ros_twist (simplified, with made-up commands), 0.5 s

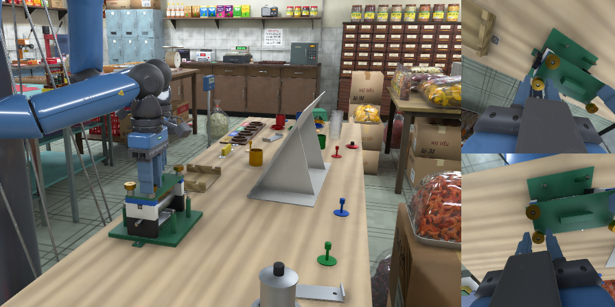R 291 -103 958, 0 0 -100, 23 97 0, 31. L 279 56 958, 0 0 -100, 6 -100 0, 31. Base. Camera 491 -929 1273, -3 96 -28, 100 3 1

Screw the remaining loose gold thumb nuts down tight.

right_twist: {linear: {x: 0.000, y: 0.000, z: 0.000}, angular: {x: 0.00, y: 0.00, z: 0.01}}
right_gripper: {position: 0.000}
left_twist: {linear: {x: 0.000, y: 0.000, z: 0.000}, angular: {x: 0.00, y: 0.00, z: 0.01}}
left_gripper: {position: 0.000}
cmd_vel: {linear: {x: 0.000, y: 0.000}, angular: {z: 0.000}}
